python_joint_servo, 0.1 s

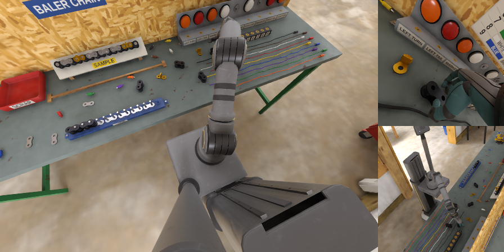R joints 24 47 -11 69 26 30 -26, 599 -287 23, 0 0 -100, 93 -36 0, 19, tips 13 17 90, 14 62 92, 6 36 63. Torso joints 513. Base. Camera -8 137 579, 34 -14 -93, -37 -93 0
arm.servo_j([0.419, 0.812, -0.195, 1.202, 0.451, 0.531, -0.455])
arm.gripper.move(0.019)
arm.move_thumb(0.013, 0.017, 0.090)
arm.move_index(0.014, 0.062, 0.092)
arm.move_middle(0.006, 0.036, 0.063)
torso.move(0.513)
base.move(0.000, 0.000, 0.000)

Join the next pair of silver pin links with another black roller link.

arm.servo_j([0.420, 0.820, -0.191, 1.208, 0.452, 0.517, -0.459])
arm.move_index(0.014, 0.063, 0.091)
arm.move_middle(0.006, 0.036, 0.062)
